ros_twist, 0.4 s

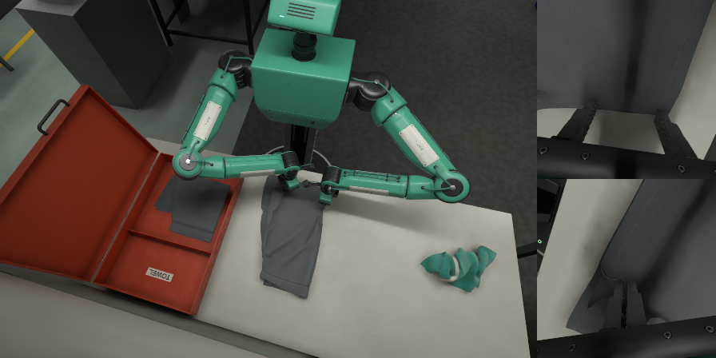R 318 21 829, 0 0 -100, 79 61 0, 3. L 336 186 816, 0 0 -100, -100 2 0, 75. Base. Camera 834 111 1944, -43 -15 -89, -25 97 -4

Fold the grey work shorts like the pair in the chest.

right_twist: {linear: {x: -0.003, y: -0.008, z: 0.012}, angular: {x: 0.05, y: 0.00, z: 0.03}}
right_gripper: {position: 0.002}
left_twist: {linear: {x: 0.000, y: 0.000, z: 0.000}, angular: {x: 0.00, y: 0.00, z: 0.00}}
left_gripper: {position: 0.075}
cmd_vel: {linear: {x: 0.000, y: 0.000}, angular: {z: 0.000}}
